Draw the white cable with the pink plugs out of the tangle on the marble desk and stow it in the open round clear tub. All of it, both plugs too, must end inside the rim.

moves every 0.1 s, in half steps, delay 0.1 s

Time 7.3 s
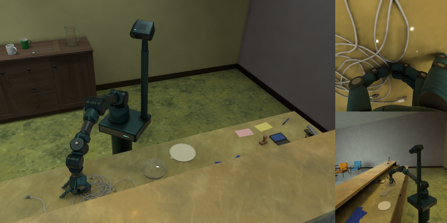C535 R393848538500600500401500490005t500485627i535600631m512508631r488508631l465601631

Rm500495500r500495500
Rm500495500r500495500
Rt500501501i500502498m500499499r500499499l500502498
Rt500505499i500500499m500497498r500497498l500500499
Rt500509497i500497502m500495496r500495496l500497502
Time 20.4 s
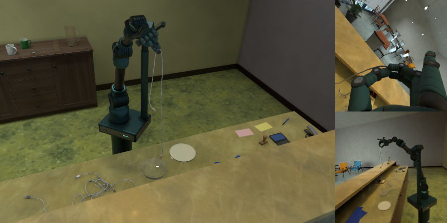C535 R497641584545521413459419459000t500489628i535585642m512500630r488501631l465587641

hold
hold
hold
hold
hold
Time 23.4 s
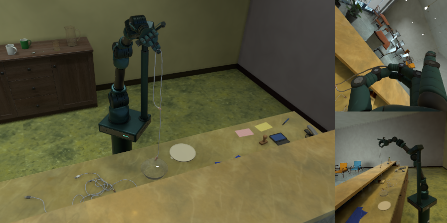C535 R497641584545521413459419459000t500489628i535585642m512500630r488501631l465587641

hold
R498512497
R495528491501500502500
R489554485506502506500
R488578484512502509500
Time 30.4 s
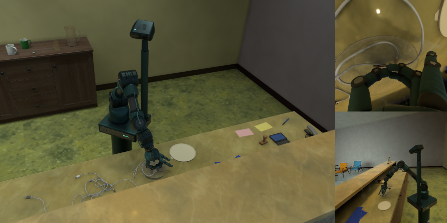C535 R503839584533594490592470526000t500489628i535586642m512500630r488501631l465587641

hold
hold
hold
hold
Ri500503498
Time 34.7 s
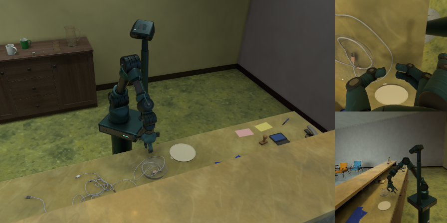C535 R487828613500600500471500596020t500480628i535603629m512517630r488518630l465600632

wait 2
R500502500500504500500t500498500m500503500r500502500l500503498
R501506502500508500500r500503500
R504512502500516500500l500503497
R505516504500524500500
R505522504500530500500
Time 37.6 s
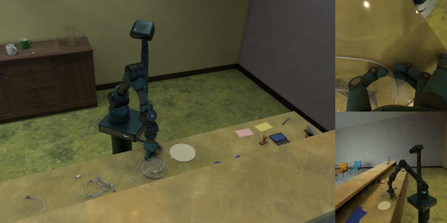C535 R491848616500600500539500592012t500483628i535602629m512513630r488513630l465603629

Rt500504500m500495500r500495500
Rt500504500m500495500r500495500
Rt500504500m500495500r500495500
Rt500504500m500495500r500495500
Rt500504500m500495500r500495500
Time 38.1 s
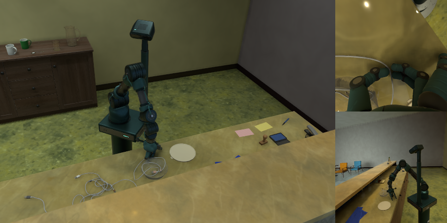C535 R491848616500600500539500592002t500487628i535602629m512506630r488507630l465603629

Rt500504500m500495500r500495500
Rt500504500m500496500r500495500
Rt500505500
hold
Rt500502499m500498499r500498499
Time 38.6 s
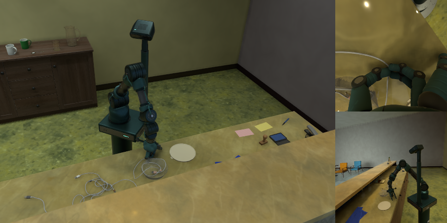C535 R491848616500600500539500592000t500490629i535602629m512502631r488503631l465603629

Rt500505496i500497503m500495497r500495497l500496504
Rt500509494i500494505m500492495r500492495l500494505
Rt500510494i500494505r500491495l500494505
Ri500494505m500492495l500494505
Ri500494505l500494505
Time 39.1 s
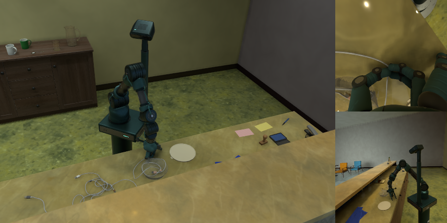C535 R491848616500600500539500592000t500490629i535599632m512502631r488502631l465599632

Ri500494505l500494505
Ri500494505m500492495l500494505
R499502498i500494505l500493505
R499494498l500492506
R500480496i500492506l500492506
R501458493i500492505
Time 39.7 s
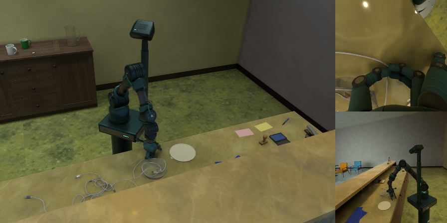C535 R491846616500600501539499592000t500490629i535593637m512502631r488502631l465593637

R502436492498502501500l500495503
R504418486498510501500i500497502l500498502
R505412481500522500500i500494503l500498501
R507412468500548500500l500496502
R509414456500572500500i500496502
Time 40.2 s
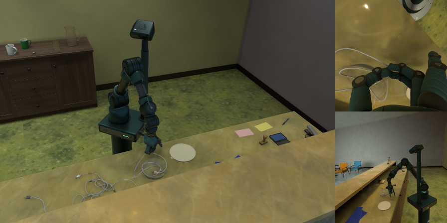C535 R492829612500600500549500587000t500490629i535585642m512502631r488502631l465588641

R511416450500586500500i500496502l500496502
R513414449500590500500i500496502l500496502
R513418451500588500500l500496502
R513420449500590500500
R511426450500590500500i500498501l500497501
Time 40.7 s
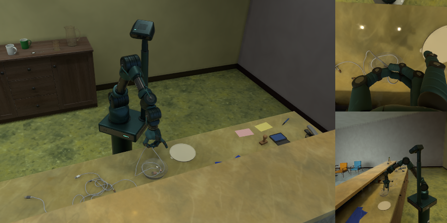C535 R495807600500600500595500531000t500490629i535580645m512502631r488502631l465582644

R510434453500590500500m500491495
R510462460500588500500l500498501
R508490466500590500500t500510493l500498501
R507514471500590500500
R507522473499590498500
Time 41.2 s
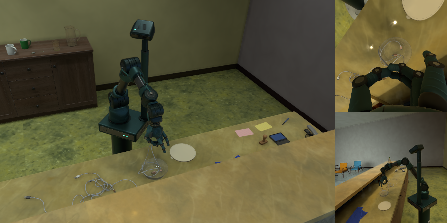C535 R497797590500600500589500454000t500490629i535578645m512501631r488502631l465578645

R506524474499590498500
R506524474500590500500
R506522474500588500500
R507524473500590500500
R506522474498590501500
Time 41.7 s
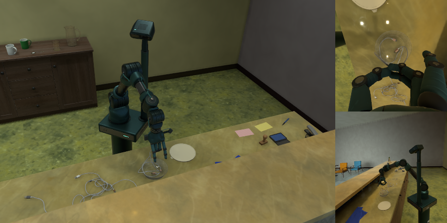C535 R499803583500600500530500405000t500490629i535578645m512501631r488502631l465578645

R505526476498590501500
R502532483495588503500
R498540492492588507500
R496546500491588512500
R492552507488588516500
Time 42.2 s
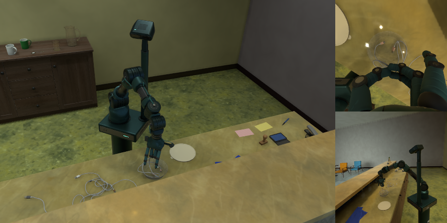C535 R499811578496600498454496411000t500490629i535578645m512501631r488502631l465578645

R492556509488586519500
R490554510488588519500
R491556508489588518500
R491554508489586518500
R491552508489580518500
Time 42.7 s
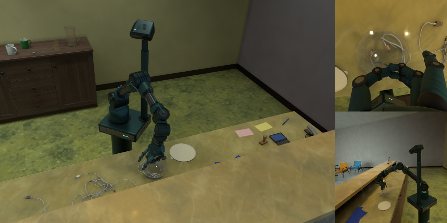C535 R496825580479598498407479469000t500490629i535578645m512501631r488502631l465578645

R491548508491572517500
R493546508494548510500
R496546509497524506500
R498538508499508503500
R499528505500502500500
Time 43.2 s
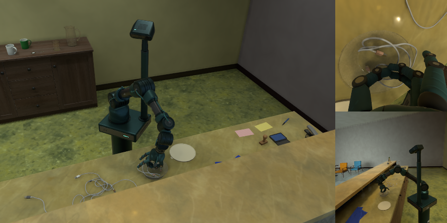C535 R494837583469595504406469513000t500490629i535578645m512501631r488502631l465578645

R499514503
hold
R500500500
hold
hold
R500492500
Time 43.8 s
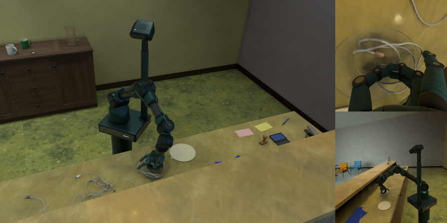C535 R494840583469595504406469513000t500490629i535578645m512501631r488502631l465578645

R502480499
R506460499
R510446497
R518436492499500498500
R526434490499500494500
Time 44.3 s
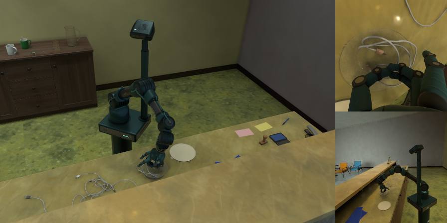C535 R495831583470595504406469513000t500490629i535578645m512501631r488502631l465578645

R539436484499500489500
R546442480499500487500
R548450480499500487500
R545456481498500488500
R534468487498500492500
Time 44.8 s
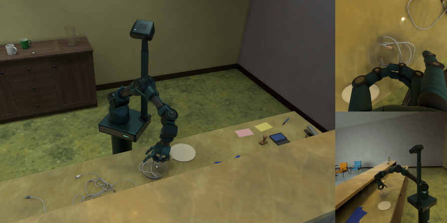C535 R506816578479598503403479514000t500490629i535578645m512501631r488502631l465578645

R523478492499500494500
hold
R501496497
hold
hold
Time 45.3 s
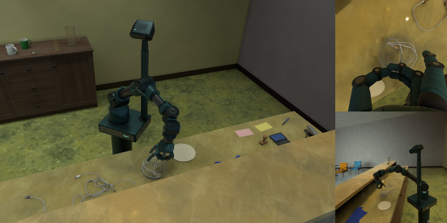C535 R510812577483598502403482514000t500490629i535578645m512501631r488502631l465578645

hold
hold
hold
hold
hold
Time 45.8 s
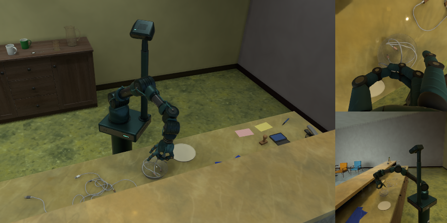C535 R510812577483598502403482514000t500490629i535578645m512501631r488502631l465578645

hold
hold
hold
hold
hold
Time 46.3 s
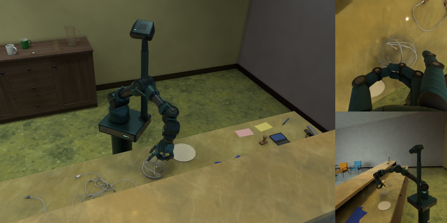C535 R510812577483598502403482514000t500490629i535578645m512501631r488502631l465578645

hold
R502502499500502500500
R504504495500508500500
R507508492500514500500
R507512489500522500500
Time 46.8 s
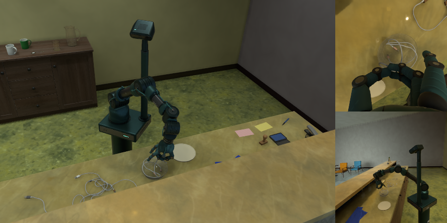C535 R511813576483598503403482517000t500490629i535578645m512501631r488502631l465578645

R510516485500528500500
R512520481500534500500
R512520481500536500500
R511522482500536500500
R508528486501536502500
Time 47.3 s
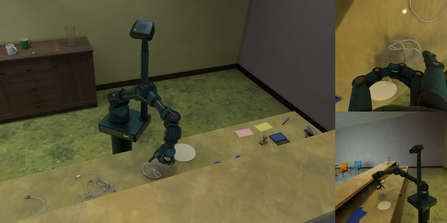C535 R513817573484598508411482543000t500490629i535578645m512501631r488502631l465578645

R503538489501536502500
R497542495502530503500
R492538498502524503500
R496532500502518503500
R495520499502512503500
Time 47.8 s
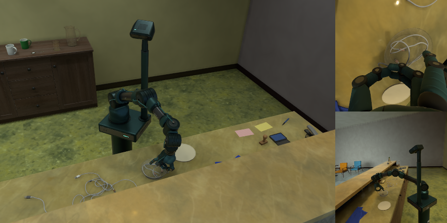C535 R513827571484598513426479564000t500490629i535578645m512501631r488502631l465578645

hold
R500504500
hold
hold
hold
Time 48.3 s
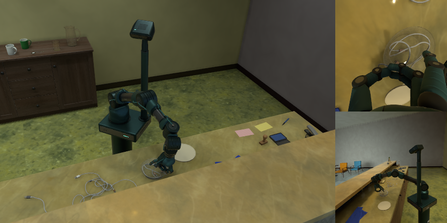C535 R513828571483598514429478567000t500490629i535578645m512501631r488502631l465578645

hold
hold
hold
hold
hold
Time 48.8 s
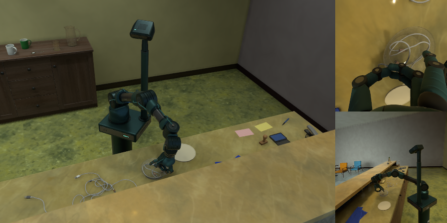C535 R513828571483598514429478567000t500490629i535578645m512501631r488502631l465578645

hold
R494502506
R488506511
R475508521503502501500
R467514528505502501500
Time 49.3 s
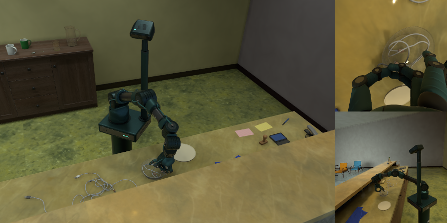C535 R511829572483597514429478567000t500490629i535578645m512501631r488502631l465578645

R464518530506500503500
R469522527
R478528522
R485530513
R491528508
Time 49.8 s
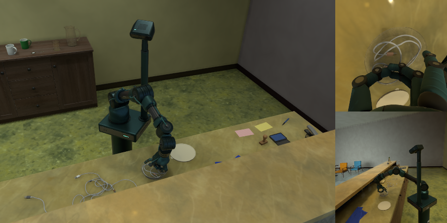C535 R504835579481597517429475566000t500490629i535578645m512501631r488502631l465578645

R494522506
hold
R498504501
hold
hold
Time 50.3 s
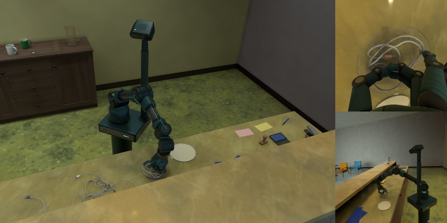C535 R503838580481597518429474566000t500490629i535578645m512501631r488502631l465578645

hold
hold
hold
hold
hold
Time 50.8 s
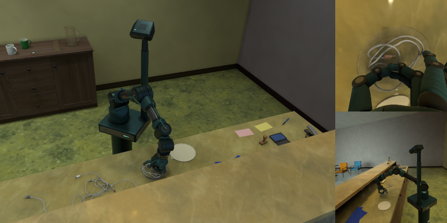C535 R503838580482597518429474566000t500490629i535578645m512501631r488502631l465578645

hold
hold
hold
hold
hold
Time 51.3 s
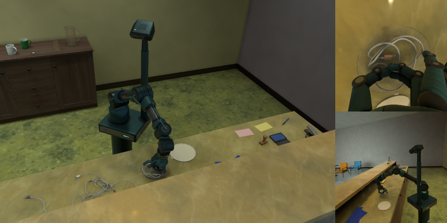C535 R503838580482597518429475566000t500490629i535578645m512501631r488502631l465578645

hold
hold
hold
hold
hold
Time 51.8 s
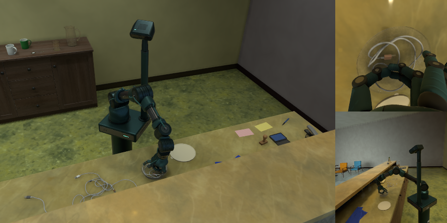C535 R503838580481597518429474566000t500490629i535578645m512501631r488502631l465578645

hold
hold
hold
hold
hold
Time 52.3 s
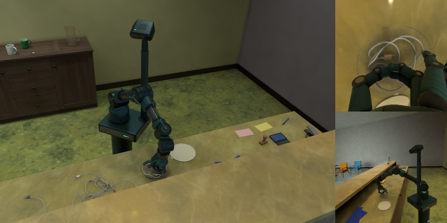C535 R503838580482597518429474566000t500490629i535578645m512501631r488502631l465578645

Rt500507495i500503498m500495496r500495496l500503498
Rt500496498i500512493m500508499r500508499l500513493
Rt500484500i500519489m500522499r500519499l500514492
Rt500480500i500515491m500520500r500524500l500518489
Rt500482501i500513491m500520501r500520501l500515489
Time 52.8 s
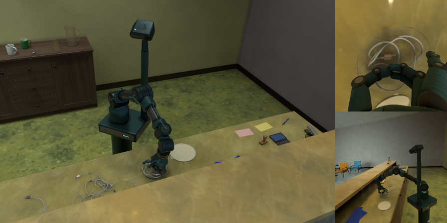C535 R503838580481597518429474566009t500485628i535592638m512513630r488513630l465589639

Ri500505495m500511500r500511500
Rt500494500i500508493m500506500r500504500
Rl500504496
Rt500498501l500503498
Rt500498501i500503497
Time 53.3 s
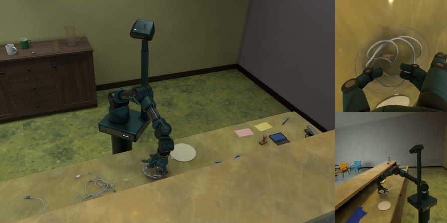C535 R503838580482597518429475566037t500472628i535601631m512527631r488527631l465599632

Rl500504497
Rl500502498
Ri500503497
Rl500501499
hold
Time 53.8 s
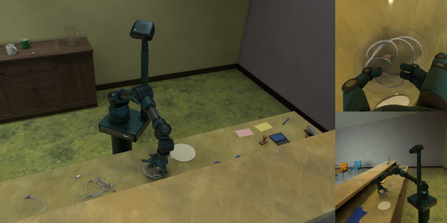C535 R503838580482597518429475566039t500470629i535600631m512527631r488527631l465601631

hold
R500490500
R500478500
R500458500t500501500
R500444500
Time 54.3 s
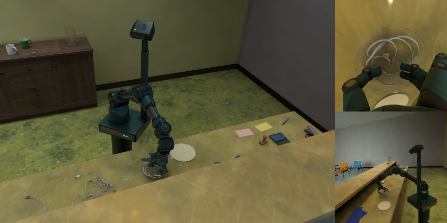C535 R503834580482597518429475566039t500470629i535600631m512527631r488527631l465602630

R498430497497498499500
R493422492495498496500
R483410487493494492500
R476400482489492488500
R474394478485490486500
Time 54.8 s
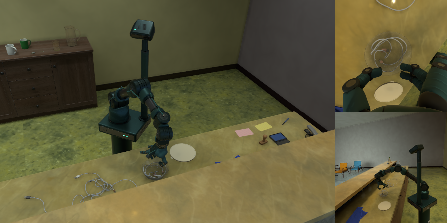C535 R500813577486598512426482565038t500471629i535600631m512527631r488527631l465602630

R471392477484490484500
R469396474485490486500
R469398474485490486500
R472410475486492487500
R474422478489494488500
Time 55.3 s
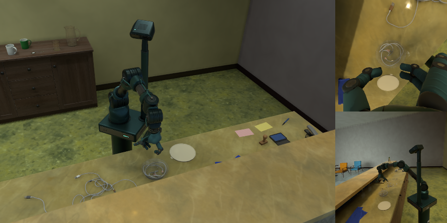C535 R493787571498600498419500559038t500471629i535600631m512527631r488527631l465602630

R481448483492494493500
R487468489495496496500
R495486496
R497494499
hold
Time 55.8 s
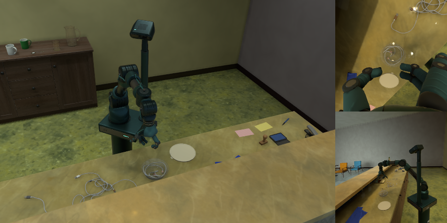C535 R490779568502600494418506557038t500471629i535600631m512527631r488527631l465602630

hold
hold
hold
hold
hold
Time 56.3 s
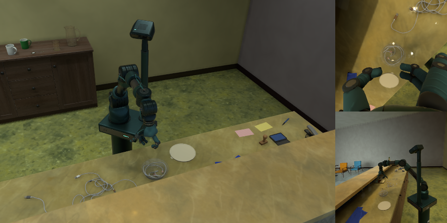C535 R490779568502600494418505557038t500471629i535600631m512527631r488527631l465602630

hold
hold
hold
hold
hold
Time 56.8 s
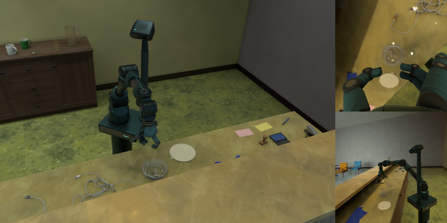C535 R490779568502600494418505557038t500471629i535600631m512527631r488527631l465602630

done
